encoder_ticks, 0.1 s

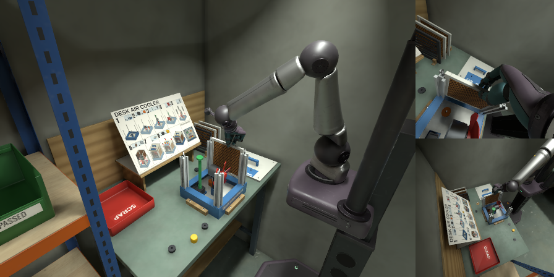R joints -56 25 -35 108 -31 64 135, 461 56 244, 18 -8 -98, -3 -100 8, 5, tips 16 36 124, 24 56 126, 7 56 126, -10 43 56, -22 42 51. Torso joints 772. Base. Camera -23 831 735, 56 -70 -46, -78 -63 1
1410,2336,1654,3282,1699,2775,3584,5,16,36,124,24,56,126,7,56,126,-10,43,56,-22,42,51,772,0,0,2048

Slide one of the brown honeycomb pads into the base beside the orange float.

1416,2364,1659,3296,1705,2740,3602,0,18,52,119,22,47,123,6,50,123,-11,42,56,-22,42,51,772,0,0,2048
